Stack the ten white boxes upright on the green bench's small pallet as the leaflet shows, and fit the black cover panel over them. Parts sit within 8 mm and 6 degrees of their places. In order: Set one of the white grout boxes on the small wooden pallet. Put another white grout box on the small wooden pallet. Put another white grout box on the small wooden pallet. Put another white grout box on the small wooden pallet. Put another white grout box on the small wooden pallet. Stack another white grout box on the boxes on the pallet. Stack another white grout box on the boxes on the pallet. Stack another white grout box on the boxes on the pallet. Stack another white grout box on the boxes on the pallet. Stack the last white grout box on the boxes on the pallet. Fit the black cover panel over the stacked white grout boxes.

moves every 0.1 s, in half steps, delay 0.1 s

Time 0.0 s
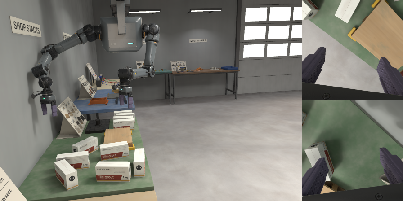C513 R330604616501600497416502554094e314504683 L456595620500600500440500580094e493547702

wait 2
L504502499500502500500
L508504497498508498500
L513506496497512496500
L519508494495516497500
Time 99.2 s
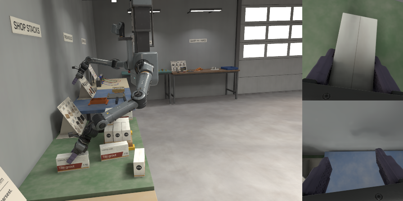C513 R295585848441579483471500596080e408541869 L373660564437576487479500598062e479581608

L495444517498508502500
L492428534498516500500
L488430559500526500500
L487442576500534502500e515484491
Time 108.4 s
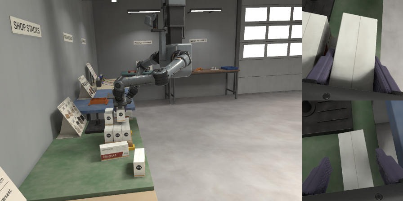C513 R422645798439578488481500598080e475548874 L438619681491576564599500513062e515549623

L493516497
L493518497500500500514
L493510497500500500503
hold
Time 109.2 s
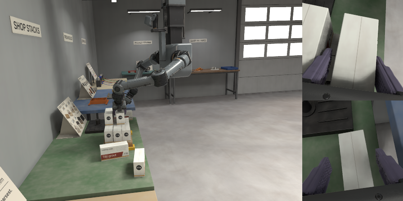C513 R421645798439578488481500598080e476548874 L436624681491576564599500513066e513551625

hold
hold
R500518500500502502500 L501486496486498501500
R498538502 L501472492472496501500
R500550500500500500500 L501462486474492511500
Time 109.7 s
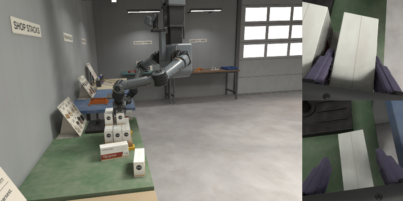C513 R421647798438578488481500598080e475549874 L436623681491579561599501514065e513550624

R498552500 L503464483479486520500
R502546500e489522482 L505474481482484526500
R502532500500500500469 L503488483483484528500
R498516500 L502498487483484528500
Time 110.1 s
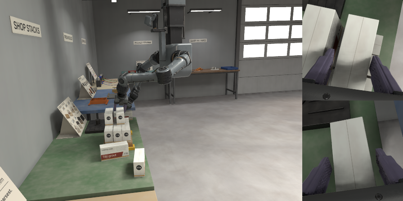C513 R421658798439578488481500598080e474555870 L437616677475586544596517522065e521546618

R500510502 L504504489483484530500
R502506500 L504508491485486531500
L501510496485488531500
L495510497487488531500
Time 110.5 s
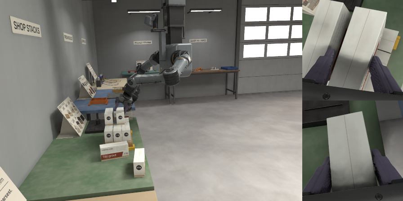C513 R421660798438578488481500598062e473557869 L437616675451582529587541529065e533549613

L487510496491488530500
L479506496495492519500
L473502495
L471496495
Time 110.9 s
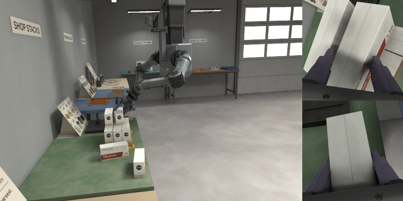C513 R421660798438578488481500598062e473557869 L436618674435573519575559532066e539553613

L477496496
L486498499
hold
hold
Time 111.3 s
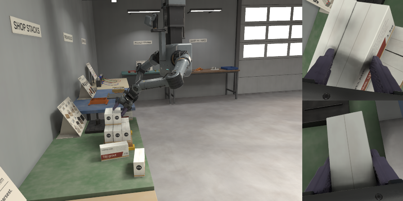C513 R421660798438578488481500598062e473557869 L432618674434573518574559532066e537553614

R500484498 L502490502
R500464498 L511482506
R493434497 L511476506
R495410497 L502466500500498500500
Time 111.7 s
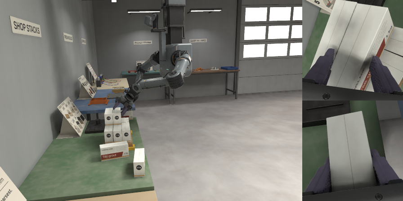C513 R422658798439578488481500598062e473555870 L433616674434573518574559532065e537552613

R497394492500496502500 L501454486502490498500
R499390486500494502500 L507450470504482497515
R500390478498494500500 L514466455505474495500
R500390469498492500500 L516482444507468495500
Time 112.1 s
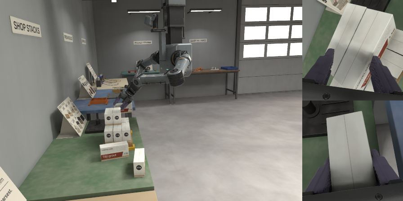C513 R422638797439578487479499598062e476544876 L435607671433573514572558538065e539548611

R501390463498488502500 L518496442507466495500
R506394456500486502500 L518504442507466495500
R508400446500482502500 L518508442507466495500
R508406433498478502500 L517510440508464497500
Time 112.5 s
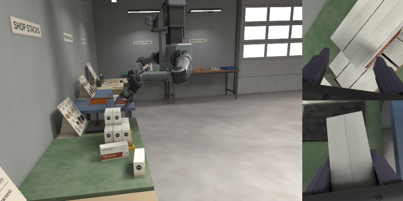C513 R424615789441579482470500595062e475537877 L439605658434575502562553558080e544545609

R511414425498476502500 L517510440510464498500
R515422418500474502500e431506446 L518510442510466498500
R518434409500470502500e429500436 L518510442508466499500
R516444401500468502500e432502429 L518510442508464499500
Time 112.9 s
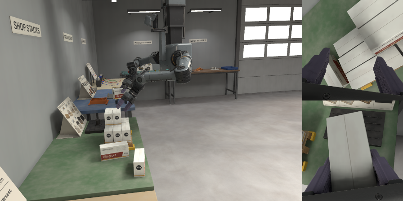C513 R428598773445578471453500588062e463538868 L443607645437577490544546577080e549544608

R522456396500466500500e436498426 L518510442508464499500
R523466394498464500500e444488429 L518508442508466501500
R524476396498462502500e453496431 L518510442508466501500
R526482396500464500500e456504425 L520508443508466501500
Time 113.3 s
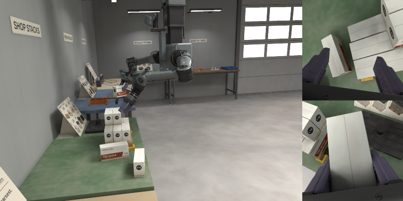C513 R433589750455578457431500573062e449538852 L447609632442578478522541589080e552543607

R525486394500464500500e463510421 L518506444509466502500
R525492394498464500500e472510424 L518508442509464504500
R528496397498464500500e476514427 L520510443509464504500
R528498399500464500500e479514420 L520510443507466503500
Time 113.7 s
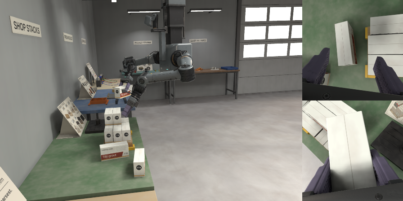C513 R438587726468578446414500550062e441540834 L452611619448579469496534594080e555542607

R528502397500464500500e483512420 L518508444507466505500
R526506396498464500500e489512419 L518508444507466505500
R526514400500464500500e493514418 L520508443507466505500
R525522402500466500500e497514419 L520508443505464507500
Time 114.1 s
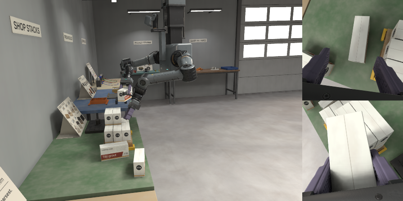C513 R445589703485578439403500524062e437544816 L457613606455580460470528591080e557542607

R523534406498466500500e504518424 L520508443505464507500
R523546414500468500500e509522427 L520508443505466507500
R518560432500476500500e513526439 L520508443503466508500
R513566447500482500500e514528457 L519508446503466508500
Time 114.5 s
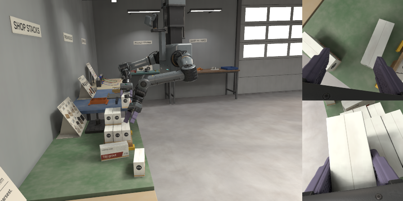C513 R450598682501578438400500497062e438548798 L461615594462580453445522581080e559542607

R506564468500488500500e515528471 L519508448503466508500
R503554483500494500500e512524486 L519508446503466508500
R501540494e507518495 L520508445503466508500
R498526500e504512499 L520508445501464508500
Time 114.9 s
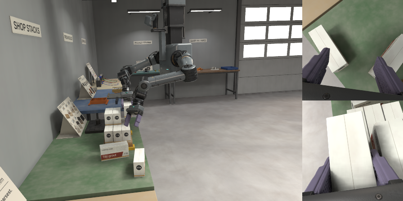C513 R453615673508578438401500487062e442556790 L466617580472579446422515561080e558543607

R496508503e502504502 L520508445499464508500
Re500500502 L519510446500466510500
L519514446500466510500
L520518445499466508500
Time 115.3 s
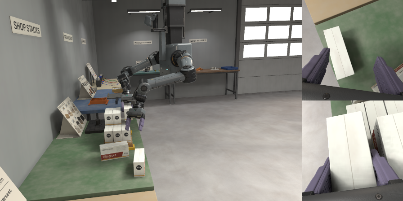C513 R453617673508578438401500487062e442557790 L471619569481578441409509541080e557544607

R498494500 L520528445499466508500
L519540448498466509500
L518556452497468507500
L515568459497472507500
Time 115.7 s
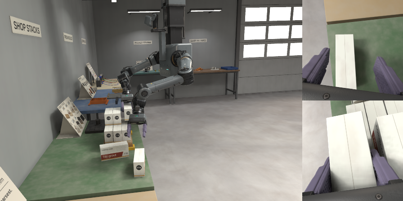C513 R453617673508578438401500487062e442557790 L475626557493577437401503515080e553548609

L509566474497482505500
L506558487498492502500
L501544494
L499530496
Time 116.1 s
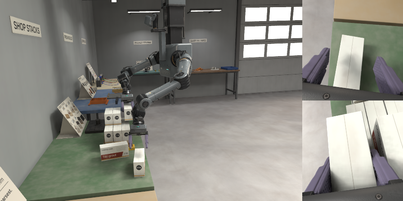C513 R453617673508578438401500487062e442557790 L478640551500576435400500500080e547555612

L498514498500500500500
hold
hold
hold
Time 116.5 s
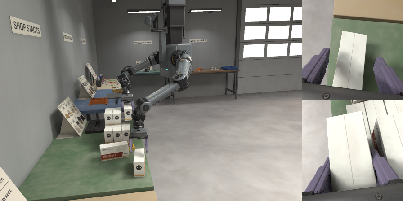C513 R453617673508578438401500487062e442557790 L478645550500576435400500500080e545557613

hold
hold
R498494498
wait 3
R498502500
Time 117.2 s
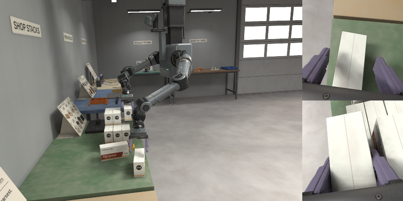C513 R453617673508578438401500487062e442557790 L478644550500576435400500500080e545556613

R498510502
R498518502
R496520501
R494516499500498500500
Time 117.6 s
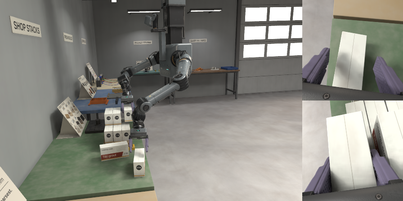C513 R452621673508578438401500487062e443558790 L478644550500576435400500500080e545556613

R493516497500498500514
R494510499500500500503
hold
R498500502 L500500500
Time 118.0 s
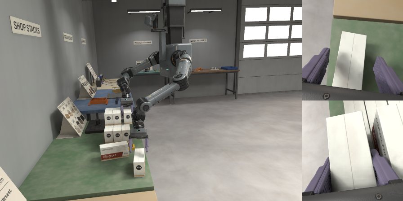C513 R451624673508578438401500486063e444560790 L478644550500576435400500500080e545556613

hold
hold
hold
hold
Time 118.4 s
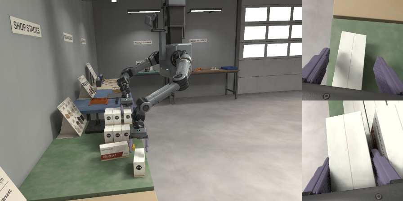C513 R451624673508578438401500487065e444560790 L478644550500576435400500500080e545557613

hold
hold
hold
R502502502
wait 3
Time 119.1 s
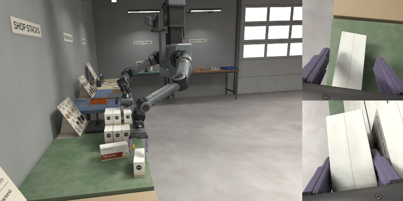C513 R452625673508578438401500487065e444560790 L478644550500576435400500500080e545556613

R498482502513502504500 L500518500
R499466506524504508500 L500538500500498500500
R498460511521508516500 L498550502
R497462517515514526500 L498554502
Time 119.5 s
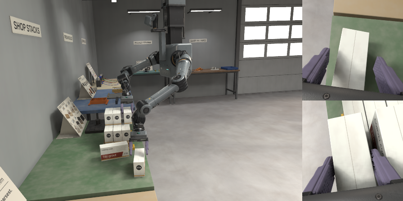C513 R451620674503585447401497489065e443555786 L478650550501576435400500499080e544558614

R497474519510516531500 L501546504
R499488516508516533500 L500530502500500500469
R500498512510516533500 L500518498
R500504512510514533500 L500510498
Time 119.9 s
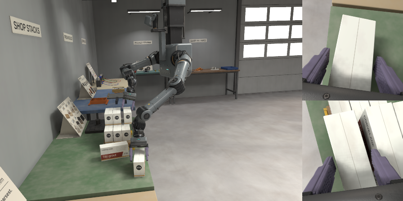C513 R451616679474586456404471501065e443549778 L478659550501576435400500499080e539564618

R499508508506514533500 L500504500
R499510506504514534500
R496510503504514534500 L500500500
R492508501503512530500
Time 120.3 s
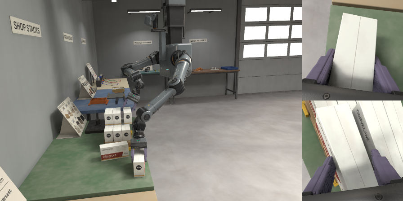C513 R451617680451579462414450508066e446548771 L478660550501576435400500499062e539564618

R480506500501508518500
R471502499
R469500500
R477500498500500502500
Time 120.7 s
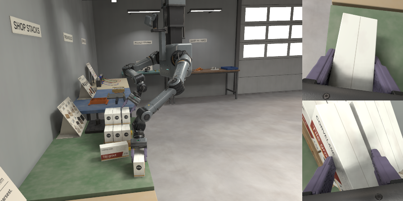C513 R448618680441573465420441511066e449549765 L478660550501576435400500499062e539564618

R486500499
hold
hold
R504492497 L500484500
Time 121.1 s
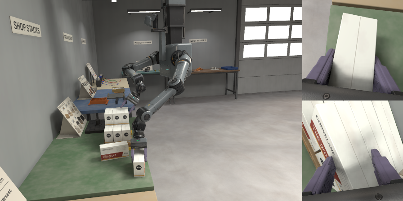C513 R446618679441573465420441511066e448548765 L478660550501576435400500499062e539564618

R511484496 L498464502
R511476496e503480485 L494434499498502502500
R502466498e496458487 L490408502498504502500
R489450506500502498500e485436497 L486394513500508500500e533448470
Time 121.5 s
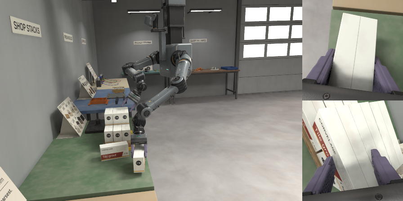C513 R448614679441573465420441511065e449546764 L478651552500576435400500500062e543561615

R477440518497504494515e476422513 L478392526500514500500
R456444539494506491500e465412543 L469400540498522502500
R439454556494508487500e456412571 L463410554498528502500
R430468564491510483500e456442595 L457422565500532500500
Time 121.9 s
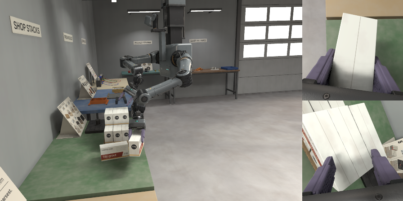C513 R441602686443575465418445516069e444530767 L473630559491576436401500514062e551550610

R426480564491510483500 L452436570500534500500
R427490566489510484500 L452452572498536502500
R427496566487512484500e477516618 L454464573498538502500
R427500568487512486500e489524616 L455472575500538500500
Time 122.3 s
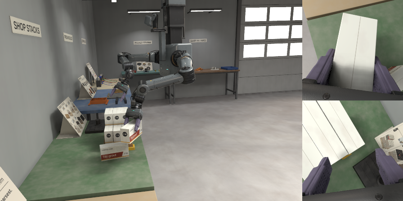C513 R425598701450578463414458527080e436522791 L464619575474576440408500540062e555545608

R425500567487512486500e496516609 L453476576500536500500
R425500567487512486500 L453482574500536502500
R425502567485512486500 L455488575500536502500
R424508565483512487500 L457492577500536500500
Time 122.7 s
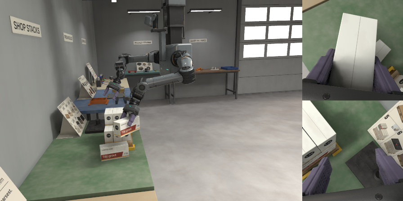C513 R408598716455580460413470539080e435526815 L454616593458576450423500564062e556545607

R424516565486512488500 L458494579500538500500
R426524564486512488500 L457492577500538500500
R430532562484512491500 L457492577500536500500
R434544559486512492500 L457492577500536502500e478502504
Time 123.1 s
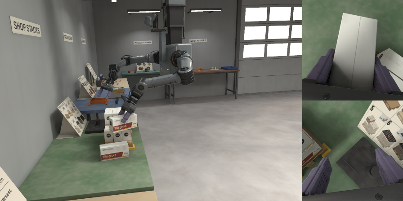C513 R392602731459579455415484550080e439530832 L445616610446576464445500584062e554546608

R437556554486512492500 L459494577500536502500
R444568547486512492500 L462494572500534500500
R452578539489510494500 L464494570500532500500
R463586531491506496500e505536495 L470494560500528500500
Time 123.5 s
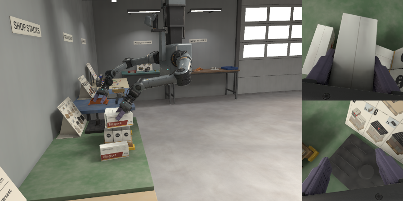C513 R377618744459577450419495559080e443539839 L435616629437576482473500596062e547549610

R472592523493506497500 L476494547500524500500
R479592516496504499500 L483492532500516500500
R487588508496502499500 L489492520500510500500
R493576505 L496494509
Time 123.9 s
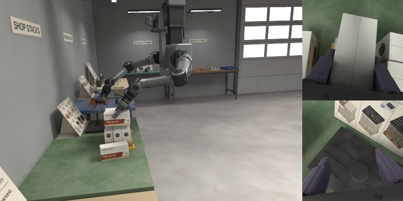C513 R373636748459575448421499561080e443546836 L431616637436576491485500599062e544550611

R496560501
R498542498500502500500
R500528498
R498514498
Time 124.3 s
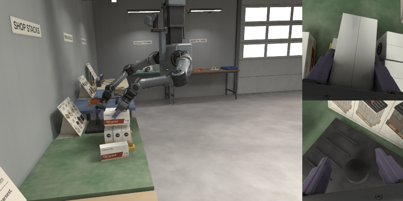C513 R372648749459575448421500562080e444554831 L431616638435576491487500599062e543550611

hold
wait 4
R497498496
hold
R498498498
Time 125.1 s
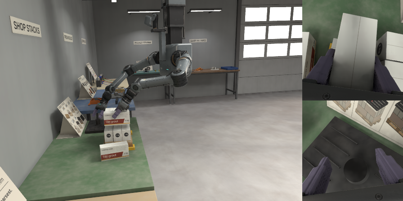C513 R372649749459575448422500562080e444555830 L431616638435576491486500599062e543550611

hold
hold
L498502498
L498512498
L500520500
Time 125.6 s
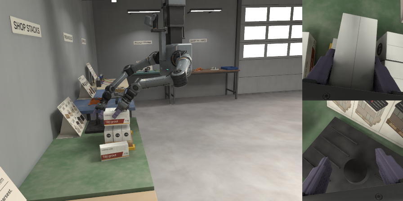C513 R372649749459575448422500562080e444555830 L430617638435576491486500599062e543550611

L501520504
L499516506
L497516505500502500514
L498510502500500500503
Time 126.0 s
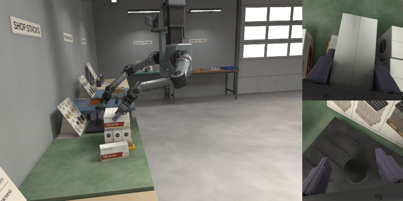C513 R372649749459575448422500562080e444555830 L430622639435576491486500599062e543553612

hold
L504502499
hold
hold
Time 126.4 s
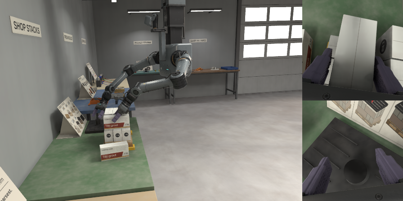C513 R371649749459575448422500562080e444555830 L430623639435576491486500599066e542553612

hold
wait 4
L500502502
hold
L500500502
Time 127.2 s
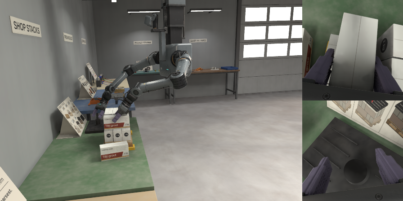C513 R372649749459575448422500562080e444555830 L430624639435576491486500599065e542553612

hold
hold
L502486500504502487500
L506472501507504474500
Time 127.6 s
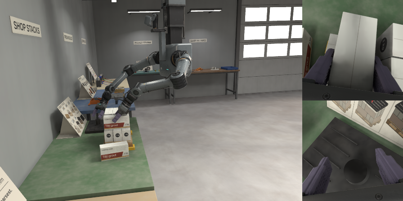C513 R372649749459575448422500562080e444555830 L431624639437577492487500599065e542553612

L510462500516510477500
L516462501525514483500
L522474500530516486500
L521488502532518488500
